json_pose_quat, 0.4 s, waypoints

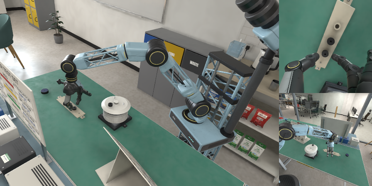R 820 -249 47, 0 0 -100, -72 -69 0, 38, tips 0 -32 176, 30 125 157, 0 29 178, -30 123 158. Base. Camera 904 725 826, -39 -72 -57, -91 40 12
{"arm": {"position": [0.820, -0.249, 0.047], "rotation": [0.002, -0.920, 0.391, 0.001], "gripper": 0.038, "thumb": [0.000, -0.032, 0.176], "index": [0.030, 0.125, 0.157], "middle": [0.000, 0.029, 0.178], "ring": [-0.030, 0.123, 0.158]}, "base": [0.000, 0.000, 0.000]}

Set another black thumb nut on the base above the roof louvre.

{"arm": {"position": [0.819, -0.249, 0.031], "rotation": [0.001, -0.920, 0.391, -0.007], "middle": [0.000, 0.030, 0.178], "ring": [-0.030, 0.125, 0.157]}, "base": [0.000, 0.000, -0.001]}
